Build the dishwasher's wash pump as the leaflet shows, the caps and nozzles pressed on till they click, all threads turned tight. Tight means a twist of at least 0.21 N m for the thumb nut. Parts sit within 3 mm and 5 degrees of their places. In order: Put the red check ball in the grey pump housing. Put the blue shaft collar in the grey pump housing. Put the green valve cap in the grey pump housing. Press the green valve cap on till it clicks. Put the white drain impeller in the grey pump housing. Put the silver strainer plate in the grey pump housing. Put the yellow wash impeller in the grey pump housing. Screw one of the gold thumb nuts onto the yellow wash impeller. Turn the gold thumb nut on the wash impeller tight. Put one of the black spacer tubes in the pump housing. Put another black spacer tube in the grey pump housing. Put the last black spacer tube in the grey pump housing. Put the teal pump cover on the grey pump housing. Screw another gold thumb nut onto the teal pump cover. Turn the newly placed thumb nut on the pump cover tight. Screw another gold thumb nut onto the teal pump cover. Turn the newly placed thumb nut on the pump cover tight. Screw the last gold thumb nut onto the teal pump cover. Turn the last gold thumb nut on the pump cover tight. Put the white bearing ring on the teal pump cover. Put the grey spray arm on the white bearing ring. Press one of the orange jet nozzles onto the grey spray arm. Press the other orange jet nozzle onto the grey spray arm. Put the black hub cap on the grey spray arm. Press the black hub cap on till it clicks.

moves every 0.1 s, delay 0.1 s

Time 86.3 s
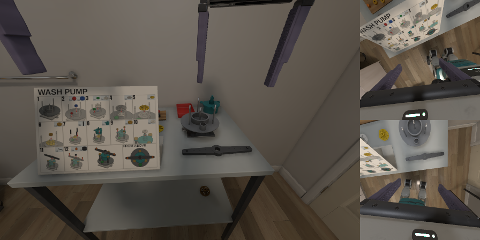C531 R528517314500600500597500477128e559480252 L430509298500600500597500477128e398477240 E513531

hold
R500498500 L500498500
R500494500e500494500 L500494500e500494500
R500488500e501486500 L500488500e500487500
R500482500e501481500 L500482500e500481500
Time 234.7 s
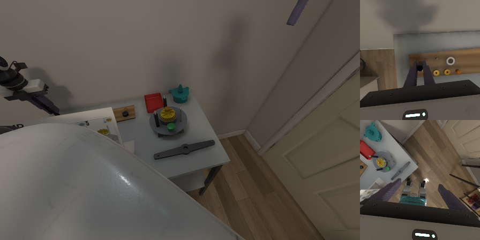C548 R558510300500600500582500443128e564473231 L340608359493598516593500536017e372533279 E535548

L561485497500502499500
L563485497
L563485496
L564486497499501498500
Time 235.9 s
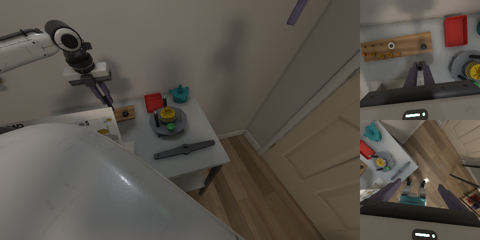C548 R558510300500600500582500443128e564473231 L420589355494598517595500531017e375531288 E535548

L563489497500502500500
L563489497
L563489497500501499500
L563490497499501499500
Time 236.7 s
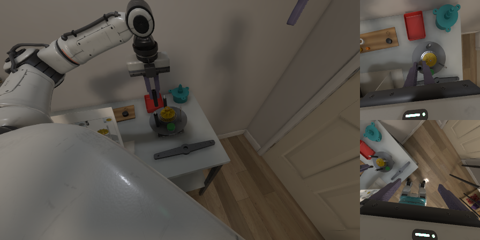C548 R558510300500600500582500443128e564473231 L475579353495598517596500527017e409537327 E535548

L548496497500502499500e538478513
L535499498e526485507
L523501499e517494504
L512501500e509499502
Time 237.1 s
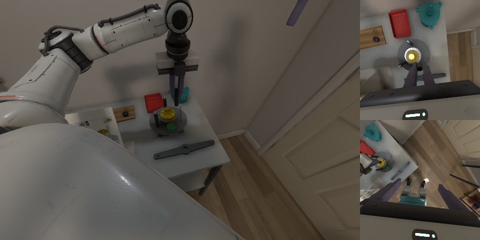C548 R558510300500600500582500443128e564473231 L496577352495599516597501525017e427529334 E535548

L505500500e503501501
hold
hold
L500500500
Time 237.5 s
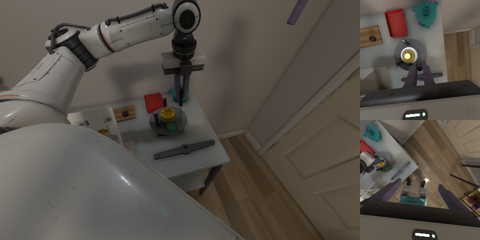C548 R558510300500600500582500443128e564473231 L500578351496599516597500525017e430529334 E535548

hold
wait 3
L500503500
L500507500
L500508500
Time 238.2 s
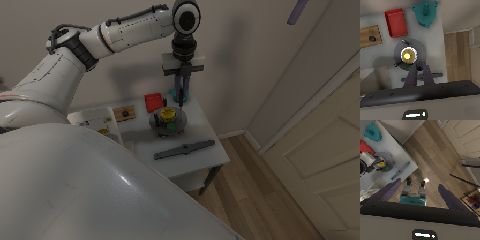C548 R558510300500600500582500443128e564473231 L500578351496599516597500525017e430529334 E535548

L500508500
L499508500
L498508500
L498508499500500500500
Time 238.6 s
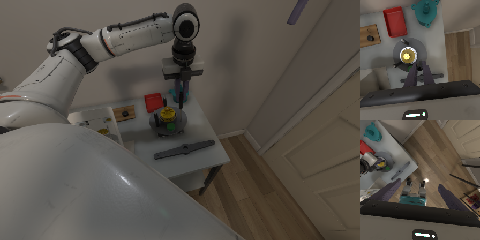C548 R558510300500600500582500443128e564473231 L500582352496599517597500525017e429531334 E535548

L499508499
L502506500
L504503501
L502505501
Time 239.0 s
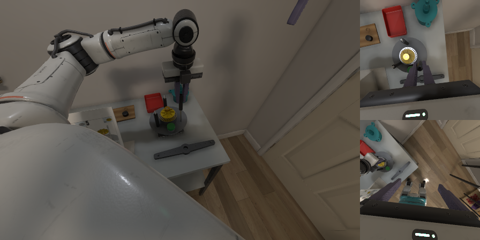C548 R558510300500600500582500443128e564473231 L500584352496598517597500525017e429532334 E535548

L500505500
L499502499
hold
hold
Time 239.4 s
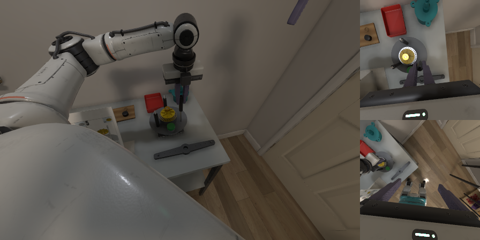C548 R558510300500600500582500443128e564473231 L500586352496598517597500525017e429533334 E535548

hold
L500503500
L500507500
L500514500
L500521500
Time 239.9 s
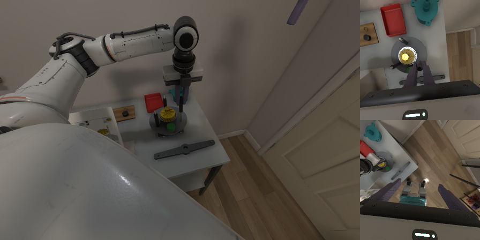C548 R558510300500600500582500443128e564473231 L500588352496598517597500525017e429533334 E535548

L500527500
L500530500
L500527500
L500521500
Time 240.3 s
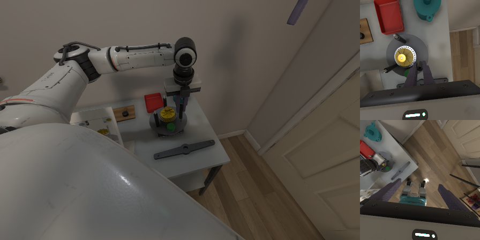C548 R558510300500600500582500443128e564473231 L500600352496599517597500525017e428538334 E535548

L500514500
L500509500
hold
L500501500
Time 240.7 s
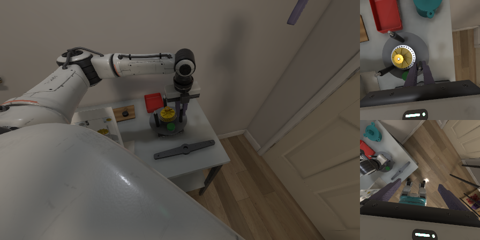C548 R558510300500600500582500443128e564473231 L500605352496599517597500525017e428541334 E535548

hold
hold
L500500500500500500511
hold
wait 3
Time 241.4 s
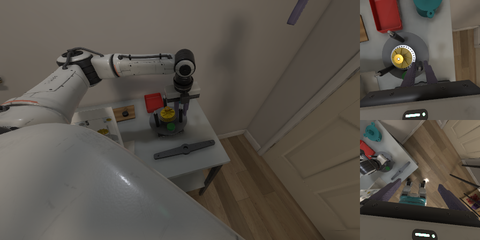C548 R558510300500600500582500443128e564473231 L500606352496598517597500525028e428541334 E535548

hold
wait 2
L500495500
L500490500e499494500
Re501500500 L500483500e501490501
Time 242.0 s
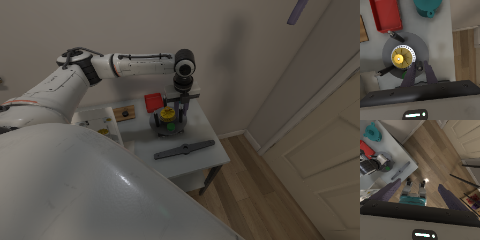C548 R558510300500600500582500443128e564473231 L500605352496598517597500525028e428540334 E535548

L500478500
L500479502500501500500
L500483506501502500500
L500490515501506501500
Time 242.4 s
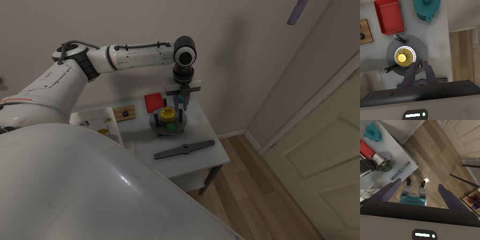C548 R558510300500600500582500443128e564473231 L500596352496598517597500525028e428537334 E535548

L500494525502510501516
L500498537503514500500
L500500546504517500500
L500502551504520500500
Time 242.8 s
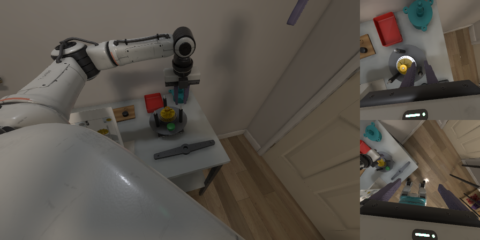C548 R558510300500600500582500443128e564473231 L500593362498598520599500511038e428536334 E535548

L501503554505521500500
L501504555505521499500e505500502
L501505554505521499500e508500502
L500506554505521499500e511502502
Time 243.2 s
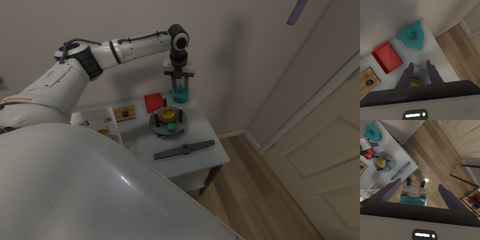C548 R558510300500600500582500443128e564473231 L500595385505597525598500480044e430536334 E535548

L501507552505520498500
L501506546504518498500
L501506539504516498500
L502505528504511499500
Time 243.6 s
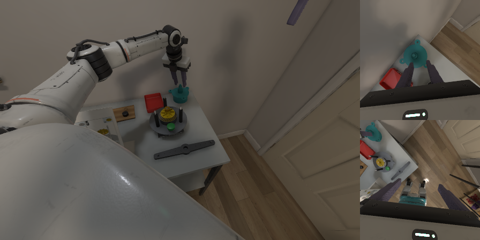C548 R558510300500600500582500443128e564473231 L500597407515595527588499452044e437538336 E535548

L502503519503507499500
L502502510501504499500
L500501505501502500500
hold
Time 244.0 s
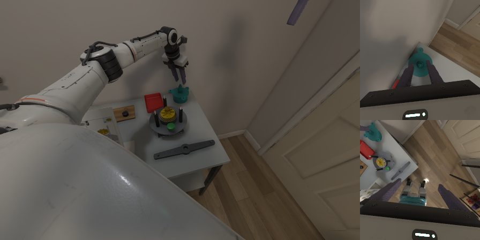C548 R558510300500600500582500443128e564473231 L500599416520594527581499442044e444539336 E535548

hold
hold
L499502500
L499505501500501500500
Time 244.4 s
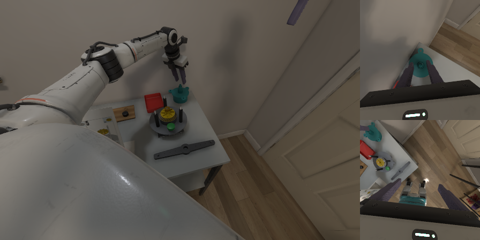C548 R558510300500600500582500443128e564473231 L501599416520594528581500441044e444539336 E535548

L499509501
L500512500
L500518500
L500524500
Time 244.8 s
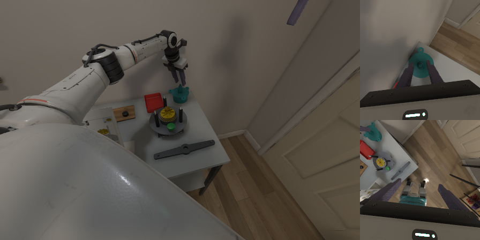C548 R558510300500600500582500443128e564473231 L500602417520594528580500440044e444541336 E535548

L500525500
L500521501
L500515501
L500509499
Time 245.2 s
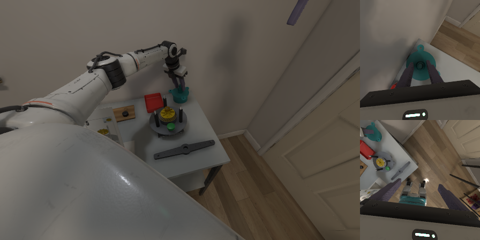C548 R558510300500600500582500443128e564473231 L500612417520594528580500440044e444545336 E535548

L500504500
hold
hold
L500500499500501500478
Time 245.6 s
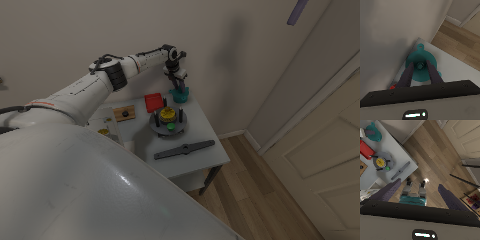C548 R558510300500600500582500443128e564473231 L500615417520594528580500440044e445546336 E535548

hold
L500501500
hold
hold
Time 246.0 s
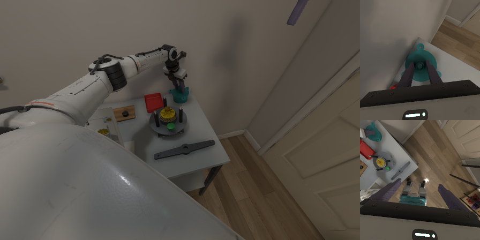C548 R558510300500600500582500443128e565473231 L500615417521594528580500440034e445546336 E535548

hold
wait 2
L500496500
L500490500
L500477499500499500500e495485501
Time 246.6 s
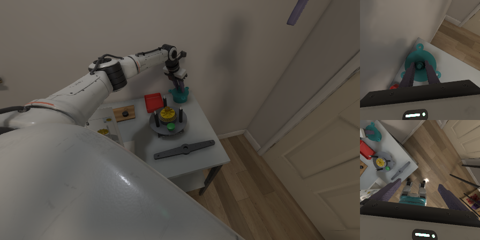C548 R558510300500600500582500443128e564473231 L500614417520594528580500440033e444546336 E535548

L499466496500498500500e492481502
L497455491500495500500
L496449485499492499500
L493448477499489500500
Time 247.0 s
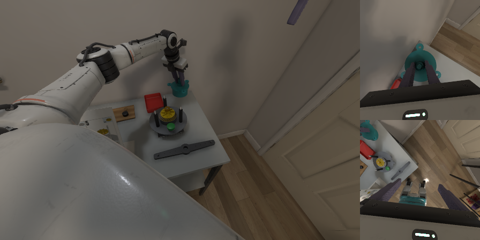C548 R558510300500600500582500443128e564473231 L499598414519594529583500444033e440539336 E535548

L492450471500486500500
L490454466500483500500
L489459462499481500500
L488465458499479500500e482485494
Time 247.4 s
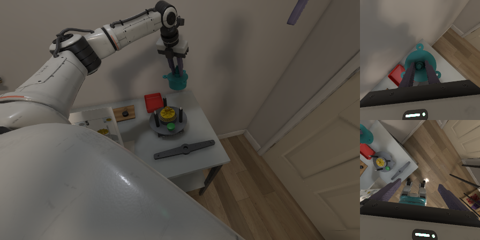C548 R558510300500600500582500443128e564473231 L496577401512594533593500464033e430532334 E535548

L487470455499478500500e484486494
L486477452499477500500e487491495
L487484451499476500500e491492496
L487494452499476500500
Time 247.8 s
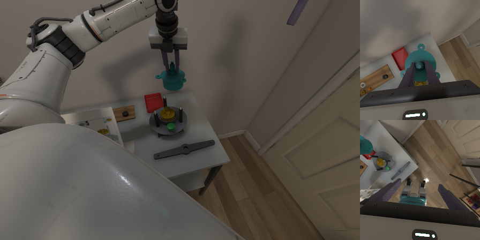C548 R558510300500600500582500443128e565473231 L490565381501593535600500497033e423526332 E535548

L487504453498477500500
L489516459498480500500
L491527466499484500500e494502498
L493534476499488500500e494503498
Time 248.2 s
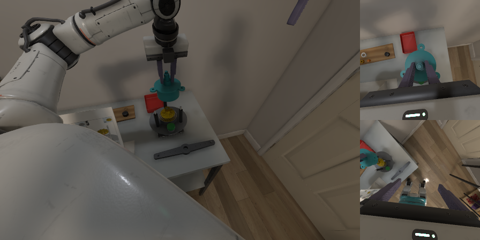C548 R558510300500600500582500443128e565473231 L485569363491594534596500528033e420526331 E535548

L496536484499493500500e496508499
L498532491499496500500e498510500
L499523497e499508500
L500513499e498502499
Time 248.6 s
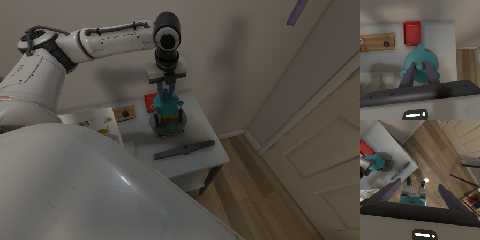C548 R558510300500600500582500443128e565473231 L483583356487594532593500538033e418529330 E535548

L500505500e500502500
L501500500e499500500
hold
hold
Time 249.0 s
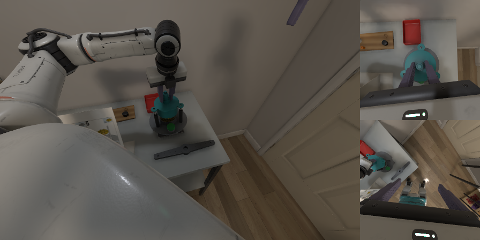C548 R558510300500600500582500443128e565473231 L483586356487594532593500538033e417530330 E535548

L500499500
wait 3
L500502501500499500500
L500504501
L500507500500499500500
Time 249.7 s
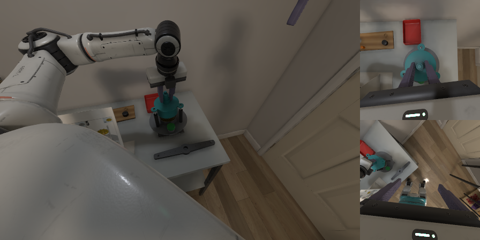C548 R558510300500600500582500443128e565473231 L483586357487594532592500539033e417530330 E535548

L500509500
L499512500
L499517500
L499518500
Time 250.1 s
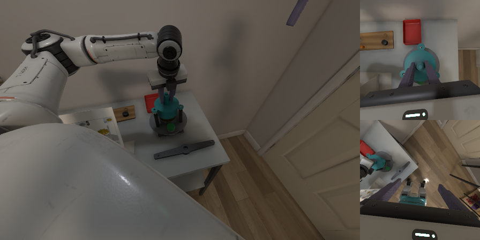C547 R558510300500600500582500443128e564473231 L483588357486594533592500539034e418531331 E535548

L497517500499500500500
hold
hold
hold
L496507500
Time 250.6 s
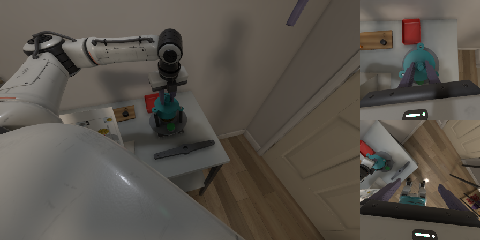C547 R558510300500600500582500443128e564473232 L484589357486593533592499539035e418531331 E535548

L496499500
L496498500
hold
L496498500
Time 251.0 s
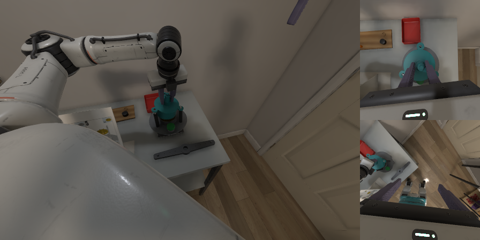C548 R558510300500600500582500443128e564473231 L484589356487594532592499539035e417531330 E535548

hold
hold
L496499501
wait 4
L496502500
L496504500
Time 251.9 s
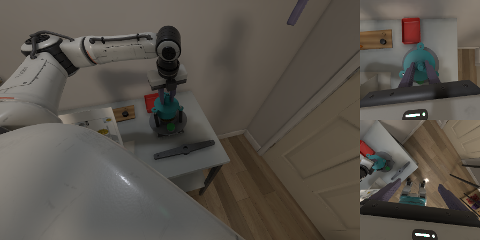C548 R558510300500600500582500443128e564473231 L484589357488594531592499539034e417531330 E535548

L497508500
L497512500
L496514500
L496515500
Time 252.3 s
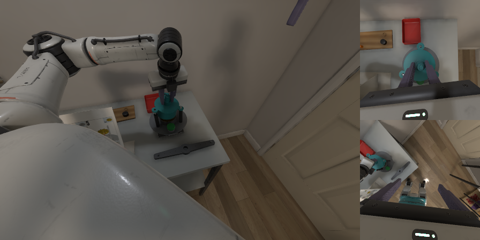C547 R558510300500600500582500443128e564473231 L484589357486594533592500539034e418532331 E535548

L496516500
hold
hold
L496515500498498499500
L496514500498497499500
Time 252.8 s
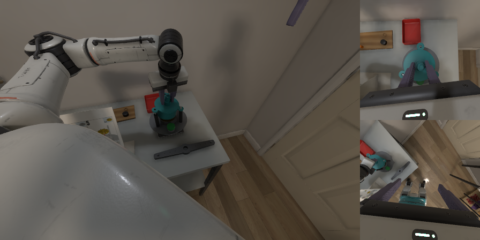C547 R558510300500600500582500443128e564473232 L484589357486593533592500539034e418532332 E535548

L496514501498498500500
L496515501498501500500
L496515501498503500500
L496515501498504500500
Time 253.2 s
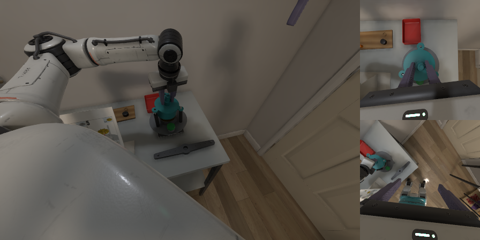C547 R558510300500600500582500443128e564473232 L484589357487593533592499540035e418532332 E535548

hold
L496516501499500501500
hold
hold
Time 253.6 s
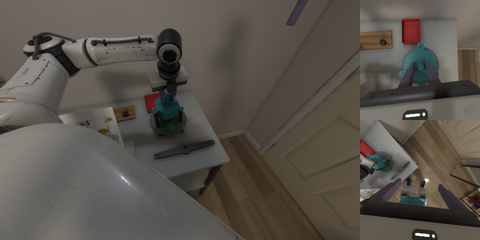C547 R558510300500600500582500443128e564473232 L484589357487593534592499539035e418532331 E535548

L496515500498497500500
L496514500498495500500
L496514500498497500500
L496514501498502500500
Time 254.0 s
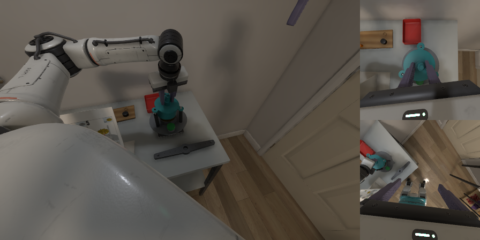C547 R558510300500600500582500443128e564473231 L484589357486593533591499541035e418532331 E535548

L496514501498505500500
L496514501498507500500
L496514501498503501500
L495513501499498501500
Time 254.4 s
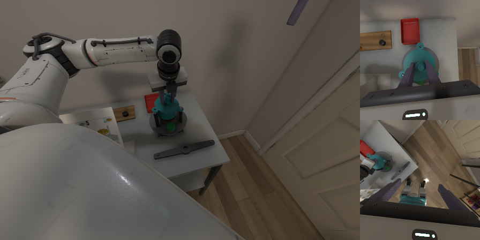C547 R558510300500600500582500443128e564473231 L484590357488594533593499537036e417532331 E535548

L495513501499497500500
hold
hold
hold
L494513501
hold
L495512501
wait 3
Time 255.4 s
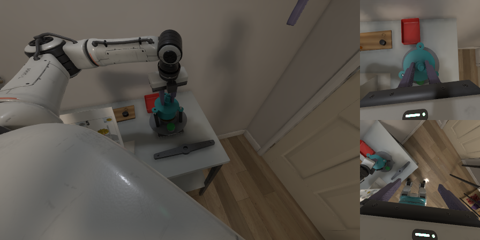C547 R558510300500600500582500443128e564473231 L484590357487593533593500538035e418532331 E535548

L495512500
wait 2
L495512502
L494512501
L494512500
L495512501
L496512501
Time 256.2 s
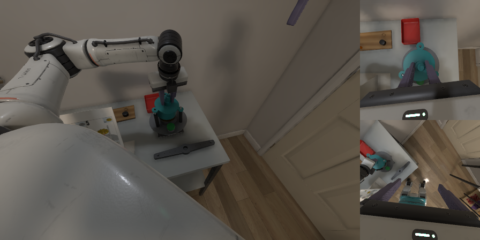C547 R558510300500600500582500443128e564473231 L484590357487593533593500538035e418532331 E535548

hold
L496512500
L495512501
L494512501
hold
L495512501
hold
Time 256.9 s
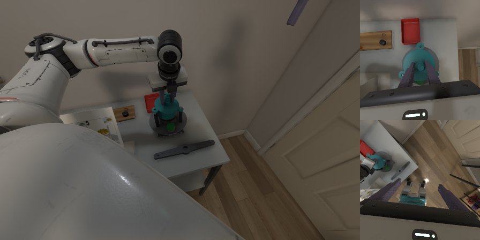C547 R558510300500600500582500443128e564473231 L484590357487593533593500538035e418532331 E535548

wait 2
L494512501
L493512500
L495512501
L497512500
hold
L495512499
